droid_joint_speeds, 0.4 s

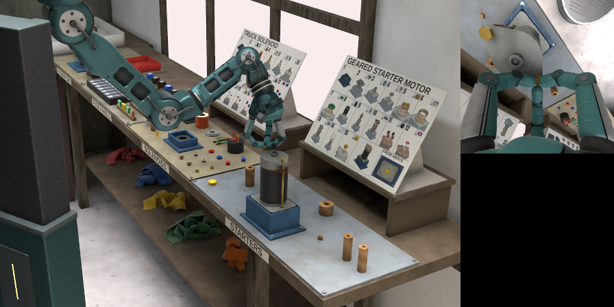R joints 34 34 87 -36 -100 -126, 452 -330 215, 1 1 -100, 19 98 1, 8, tips 0 -12 138, 11 6 137, -11 6 138. Torso joints 827. Base. Camera -1070 -1146 951, 78 48 -40, 52 -85 0

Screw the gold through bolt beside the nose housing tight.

[0.23, -0.22, 0.37, 1.18, 0.57, -1.74, 0.93, 0.000, 0.001, -0.004, -0.001, 0.000, -0.004, 0.000, 0.000, -0.003, 0.001, 0.000, 0.000, 0.000]
